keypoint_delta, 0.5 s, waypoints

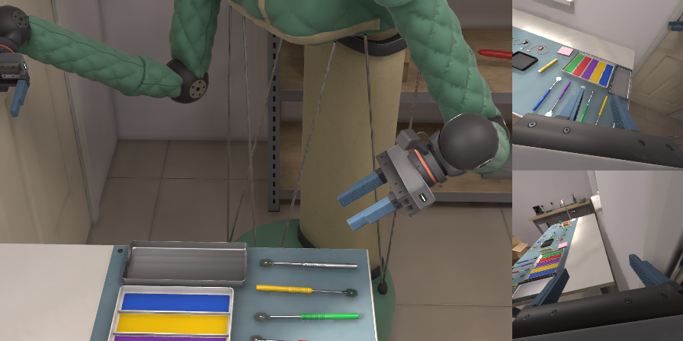R -515 831 1263, -6 30 -95, -100 2 6, 110. L 140 838 974, -84 51 -16, -18 2 98, 49. Camera 1859, -1 61 79, 100 1 0

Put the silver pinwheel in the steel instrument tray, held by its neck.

R500500500500500500500500500 L421601577552549528522552568
